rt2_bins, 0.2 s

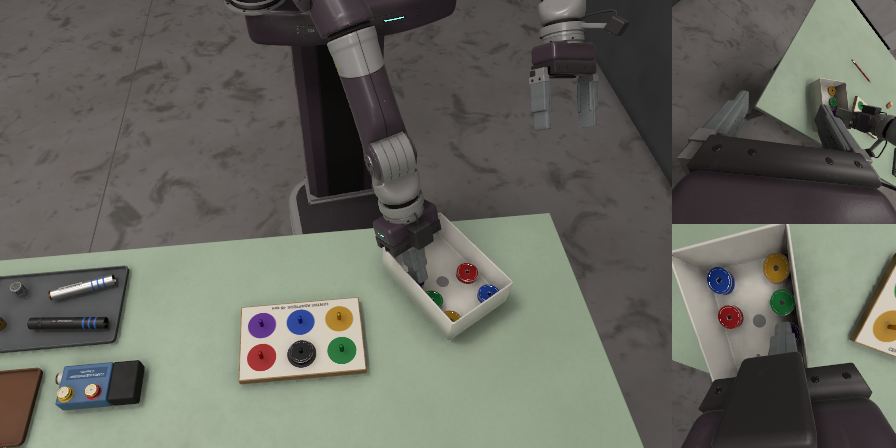R 632 -2 891, 36 15 -92, 40 -92 0, 0. L 492 276 1048, 72 -9 -69, 19 -93 32, 94. Camera 1090 -192 1669, -60 7 -79, 18 98 -5

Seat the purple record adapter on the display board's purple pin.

0 128 128 121 128 128 128 255 128 128 128 128 128 128 0
